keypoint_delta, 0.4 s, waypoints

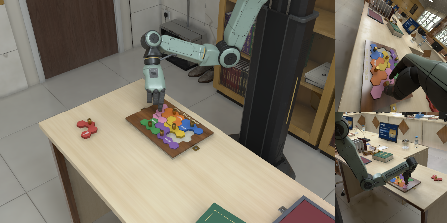R -44 884 1216, 0 100 -1, 8 -1 -100, 14, tips 20 33 149, 21 79 150, 8 53 79, -14 50 72. Camera 940, -1 60 80, 100 1 0

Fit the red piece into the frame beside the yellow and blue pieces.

R440480484505499496499499505t499500500i500501500m500497508r500499507
